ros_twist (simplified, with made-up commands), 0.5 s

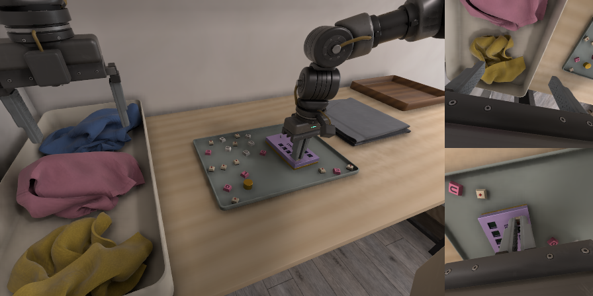R 379 -480 44, 1 -1 -100, 38 92 -1, 7. L 548 -33 252, 0 0 -100, -36 -93 0, 110. Camera 192 21 423, 56 -58 -59, -71 -70 1

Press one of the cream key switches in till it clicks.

right_twist: {linear: {x: -0.063, y: -0.023, z: 0.057}, angular: {x: 0.00, y: 0.01, z: -0.16}}
right_gripper: {position: 0.027}
left_twist: {linear: {x: 0.000, y: 0.001, z: 0.000}, angular: {x: 0.00, y: 0.00, z: 0.00}}
left_gripper: {position: 0.110}
